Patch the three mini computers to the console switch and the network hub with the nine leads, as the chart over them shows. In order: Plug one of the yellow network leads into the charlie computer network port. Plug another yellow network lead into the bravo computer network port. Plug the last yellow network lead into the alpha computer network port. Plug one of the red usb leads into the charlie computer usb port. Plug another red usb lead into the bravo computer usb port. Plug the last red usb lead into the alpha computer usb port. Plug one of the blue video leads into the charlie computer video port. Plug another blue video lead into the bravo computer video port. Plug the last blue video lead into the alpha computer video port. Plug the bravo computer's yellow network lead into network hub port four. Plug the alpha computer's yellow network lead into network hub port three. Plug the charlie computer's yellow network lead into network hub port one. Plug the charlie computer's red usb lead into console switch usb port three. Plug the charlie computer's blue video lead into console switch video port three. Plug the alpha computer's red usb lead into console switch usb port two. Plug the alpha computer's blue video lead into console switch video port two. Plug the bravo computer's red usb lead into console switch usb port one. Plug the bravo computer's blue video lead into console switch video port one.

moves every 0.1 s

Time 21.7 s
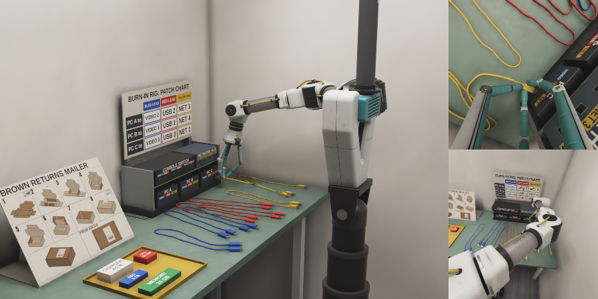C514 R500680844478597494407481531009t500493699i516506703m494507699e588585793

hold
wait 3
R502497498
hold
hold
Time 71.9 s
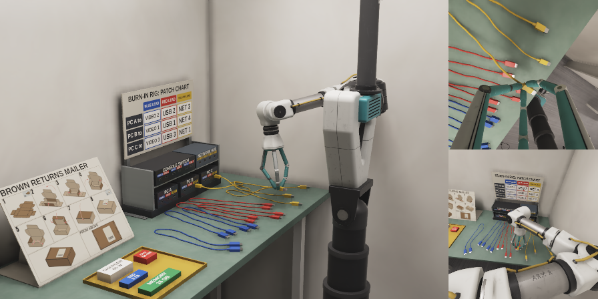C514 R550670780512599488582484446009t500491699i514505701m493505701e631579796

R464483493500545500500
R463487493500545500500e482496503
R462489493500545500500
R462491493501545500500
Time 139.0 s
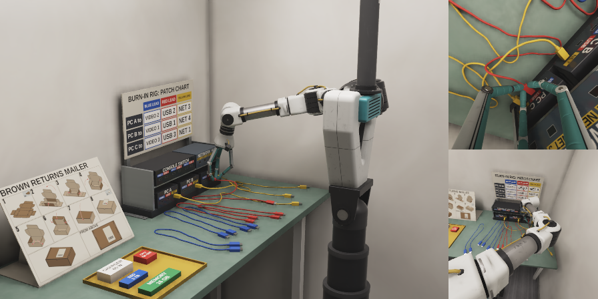C514 R492680837479597510409477533010t500494698i514509701m490505700e589590792

Rt500483502i513508500m493504500
Rt500486502i506503500m496503500
Rt500500501i497498500m499503501
Rt500506500i493496500m502503502
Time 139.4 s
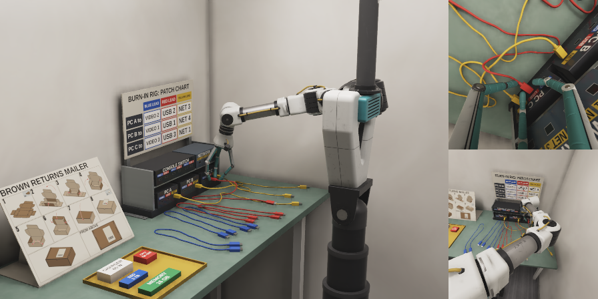C514 R491680838479597510409476533031t500479700i524515701m486507700e589590792

Rt500509499i494497500m505502502
Rm505499501
Rt500503500i498499500m502498499
Rt500502500m500496498
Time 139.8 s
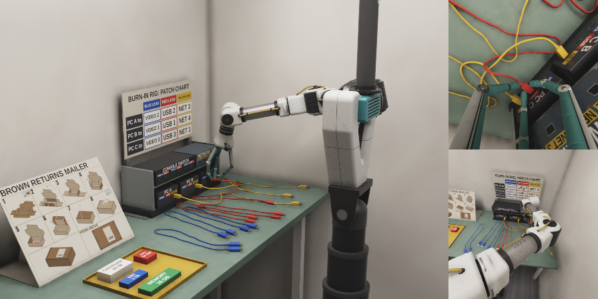C514 R491680838479597510409476533019t500487700i518512701m489508702e589590792

Rm499495496
Rm499495496
Rm499500499
R501497498t500502500i501500500m499503502
R503493496i502500499m499504502
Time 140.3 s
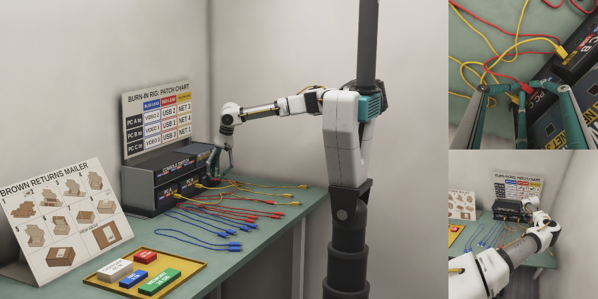C514 R491680838479597510409476533019t500487700i517512701m488505699e589590792

R508486494m499503501
R516473489500499500500
R524463483500496500500e532482510
R533461473500486499500
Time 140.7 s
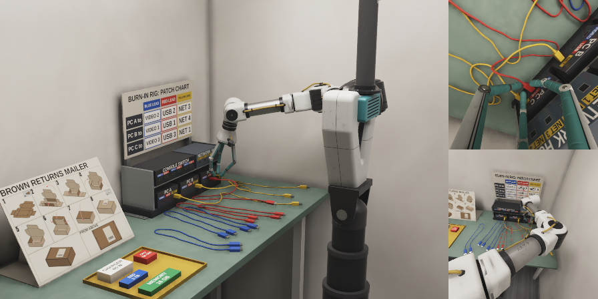C514 R495673835478597510408476532020t500489700i519512700m487507700e596587795

R537466463499474498500
R535476457499462497500
R531484457499454497500
R526491457500450497500
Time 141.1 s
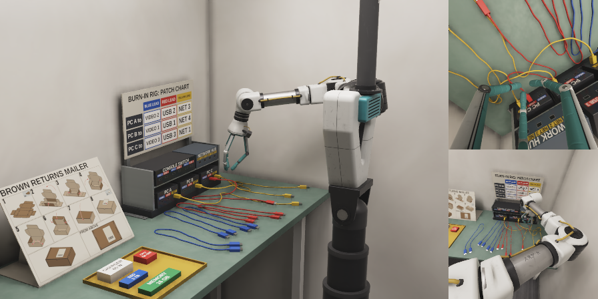C514 R507664822478598502402478495020t500489700i519512700m487507700e611582797

R524494458500449497500e516494501
R523496458500450496500
R522497459501450496500
R522498458501450497500
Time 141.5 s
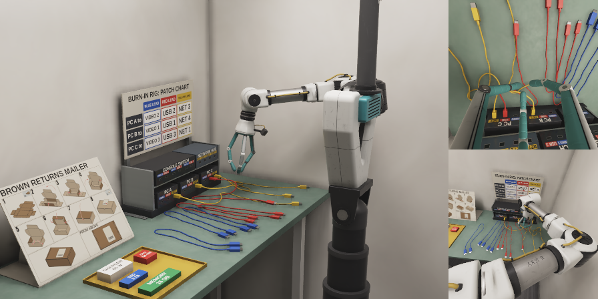C514 R515663807484598491421482441020t500489700i519512700m487507700e617580797

R522499457502450498500
R522499457502450498500
R521499456502450498500e504497500
R521499456502450498500
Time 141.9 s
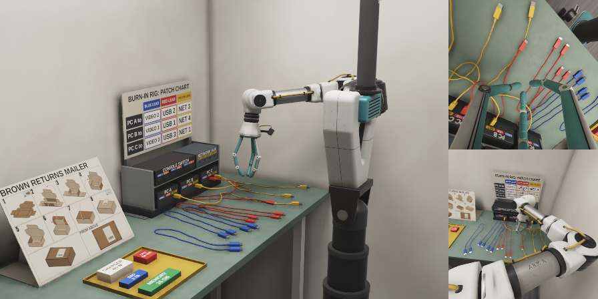C514 R523663792493599487468486406020t500489700i519512700m487507700e619580797

R521500456503450499500
R522501456503450500500
R522501456503450500500
R522501456503450500500
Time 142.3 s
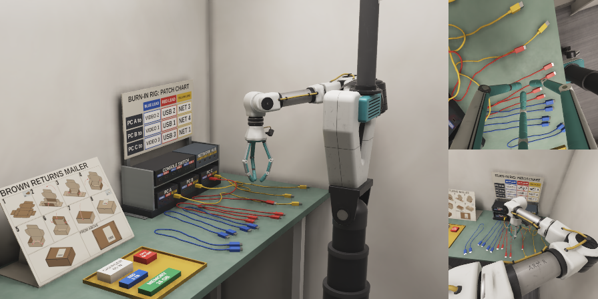C514 R531663778501599490527490404020t500489700i519512700m487507700e621580797

R522503456502450501500e505499500
R522505456502450501500
R523507456502450502500
R523512455502451502500
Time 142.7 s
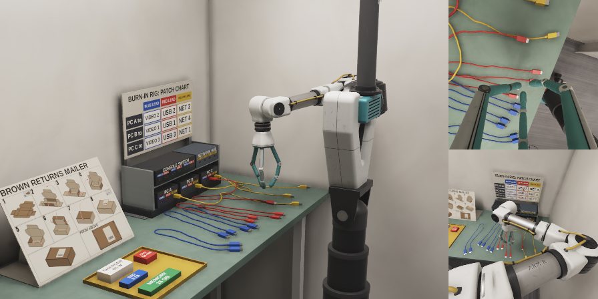C514 R539665763505600495576493436020t500489700i519512700m487507700e621580797

R523519456501454502500
R519526462501463501500
R514530471500475501500
R509527482500486501500
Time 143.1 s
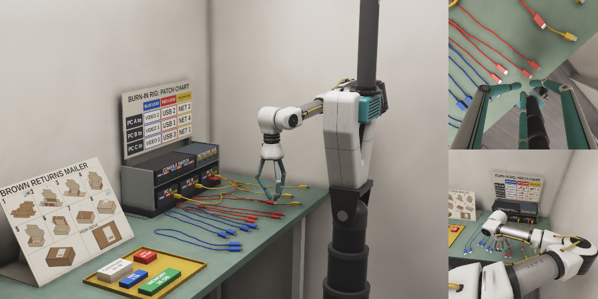C514 R546673751505600498597495477020t500489700i519512700m487507700e620585797

R505521491
R502511496
hold
R500500499500500500500
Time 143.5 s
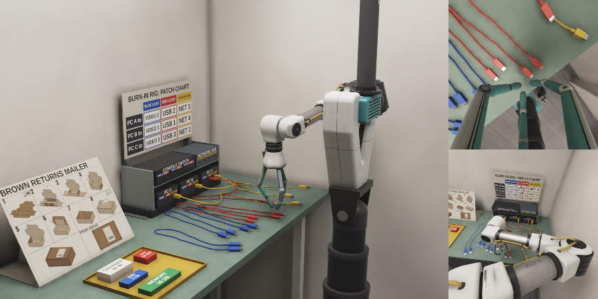C514 R547679749504600498598496482020t500489700i519512700m487507700e620588796

hold
hold
R499501503
R497504508
R495509513
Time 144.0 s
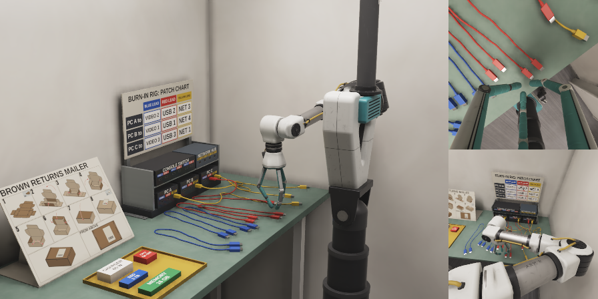C514 R546680750504600498598496482020t500489700i519512700m487507700e620588796

R494513515
R495518514
R496521510
R498521505
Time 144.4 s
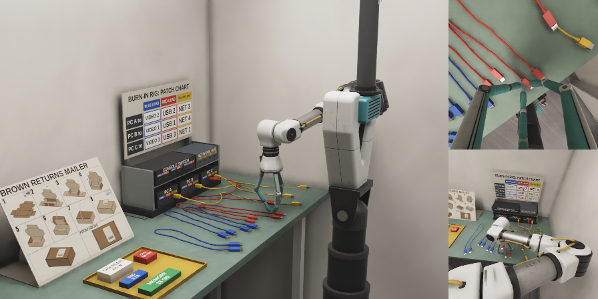C514 R545686755504600498598495482020t500489700i519512700m487507700e620589796

R499518502
R500513500
R500508499
hold
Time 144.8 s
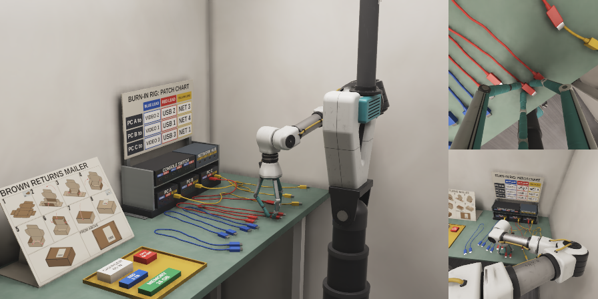C514 R544691756504600498598496483020t500489700i519512700m487507700e619591796

hold
hold
R500499499
R500499500
Rt500501499
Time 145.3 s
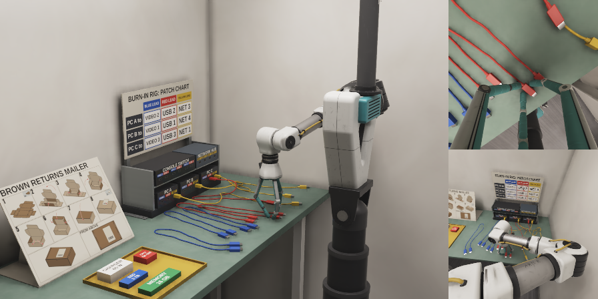C514 R544691756504600498598496483020t500489700i519512700m487507700e619592796

R500499500500501500500
R500499499
Rt500499501
hold
Rt500502501i490494500m508496500
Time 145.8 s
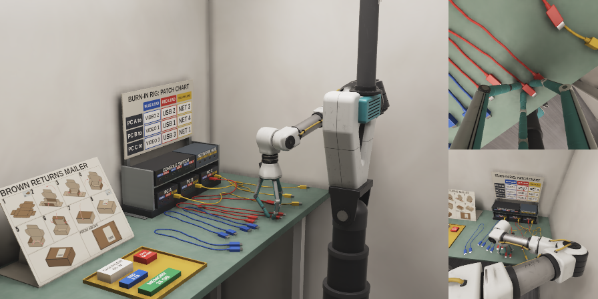C514 R544691756504600498598496482019t500489700i519512700m487507700e619592796

Rt500503500
Rt500505499
Ri488493498m508496498
Ri483490495m512495495
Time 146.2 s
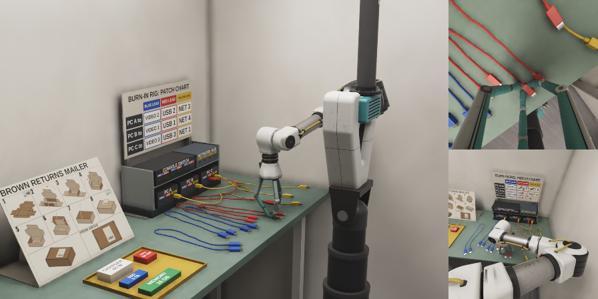C514 R544691756504600498598496482012t500491700i515509701m490505701e619591796

Ri480488493m516494493
Rt500504498i477487491m519493492
Rm522494491
Rt500506497i477488491m525496490
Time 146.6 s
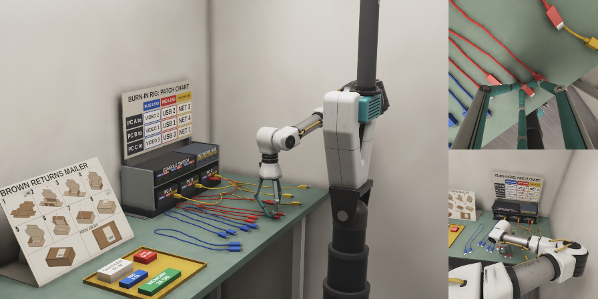C514 R544691756504600498598496482011t500490700i514507701m491502700e619592796

hold
hold
hold
R500495499e501494500
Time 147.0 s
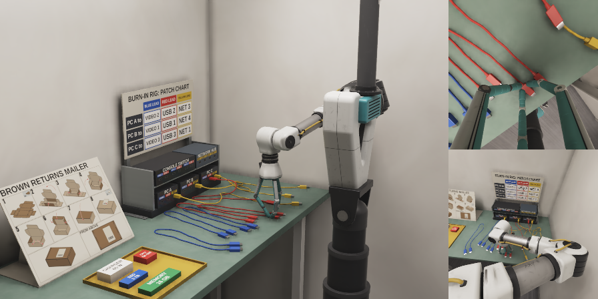C514 R544691756504600498598496482010t500490699i514506701m491502700e619592796

R499488499
R497475501500501500500
R494464503500505500500
R488457508500516499500
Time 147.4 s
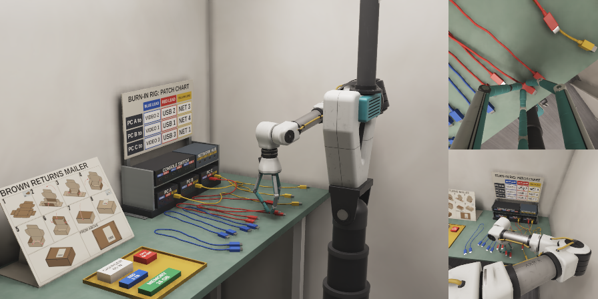C514 R543685757504600498598496480010t500490699i516504701m493504699e620588796

R482456512500529499500
R478462515499539498500
R476469516499545498500
R476476517499546498500
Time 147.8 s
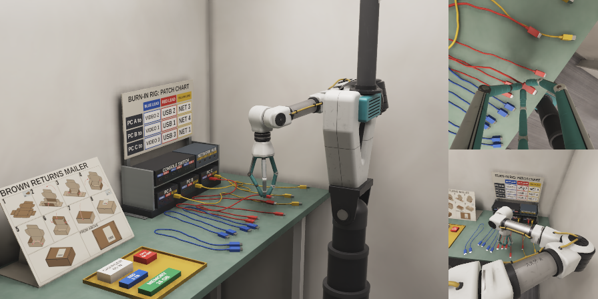C514 R536672761504600495582494443010t500490699i516504701m493504699e617584797

R475482518499546499500e491493501
R474486519499546499500
R473489520499546500500
R473491520499546500500
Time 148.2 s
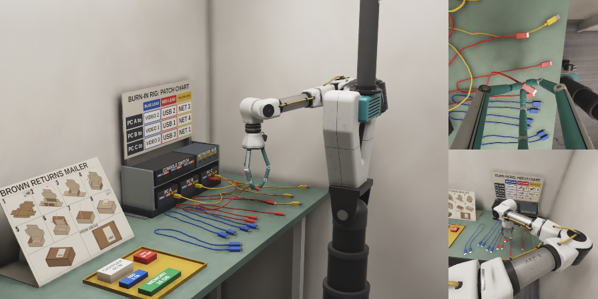C514 R527667768502600492540492409010t500490699i516504701m493504699e613582797

R472493520499546500500
R472496519498546500500
R472498519498546501500e489501499
R473500519499546501500e489501499
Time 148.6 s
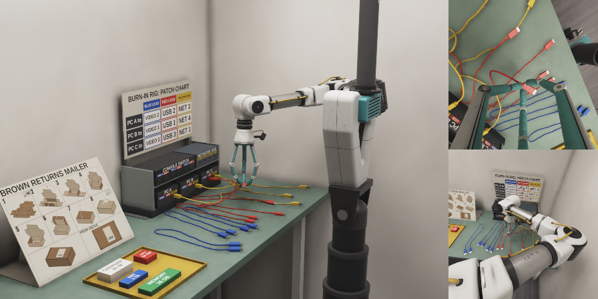C514 R517665775498599490487489401010t500490699i516504701m493504699e609583797

R473500519499546502500e489502499
R473502519499546502500e489504499
R473503519499546502500e490504499
R473505518499545502500
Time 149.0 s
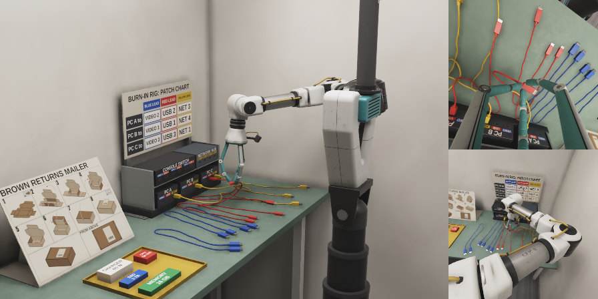C514 R507666782491599491437487423010t500490699i516504701m493504699e605584796

R473506518500546502500
R473508517500546502500
R473510516500546502500
R472512516500547503500
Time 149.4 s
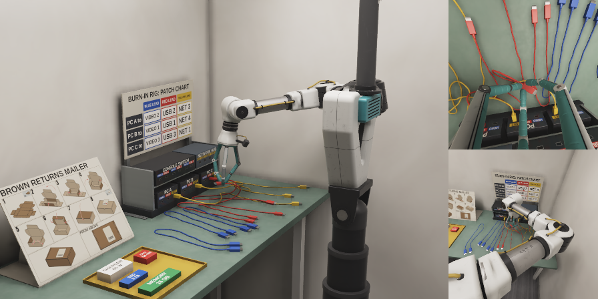C514 R497669789486599497407486467010t500490699i516504701m493504699e599586795

R471514517501546503500
R468518518501542503500e470513491
R465521519501535502500e465513488
R466521519501523502500e464510488
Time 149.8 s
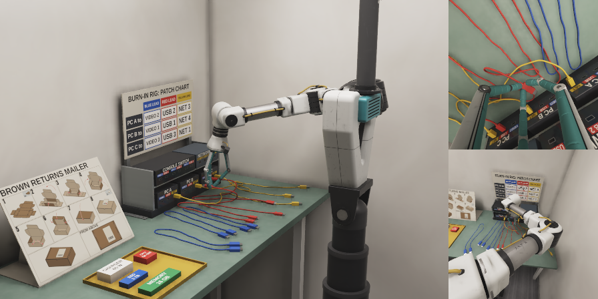C514 R486675797484599505403483516010t500490699i516504701m493504699e589591792

R469518517e467509488
R477511513501504501500e475507490
R485505508
R492501503
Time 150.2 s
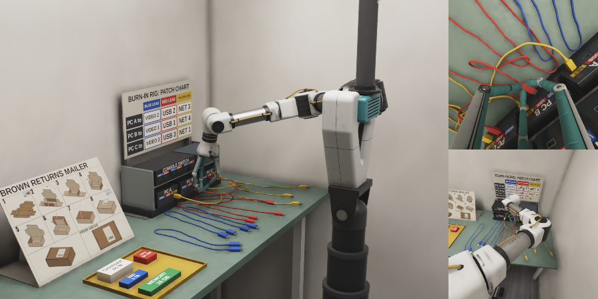C514 R477681802484598507405483526010t500491699i516504701m493504699e579593789

hold
hold
hold
hold
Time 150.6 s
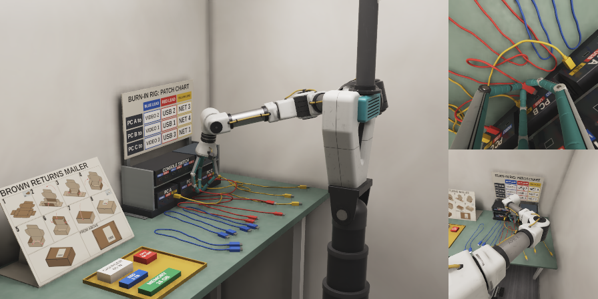C514 R476681803484598508405482526010t500491699i516504701m493504699e579593788

R500498500497504499500
R499498501495508498500
R498497502492512497500
R498497502491514497500
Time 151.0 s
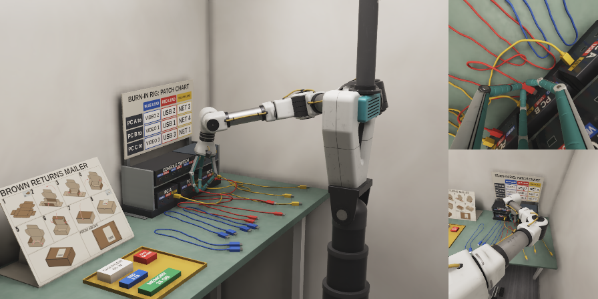C514 R476681803487599503408487536010t500491699i516504701m493504699e576593787

R498496502491513497500
R499497501493510498500
R500497500496506499500
hold
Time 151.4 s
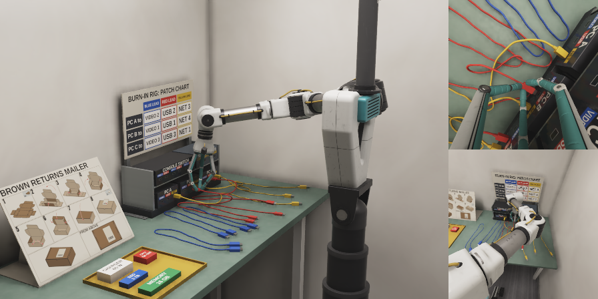C514 R475680803489599496412492547010t500491699i516504701m493504699e573593786

hold
hold
R500499500498501500500
R500499502497501501500
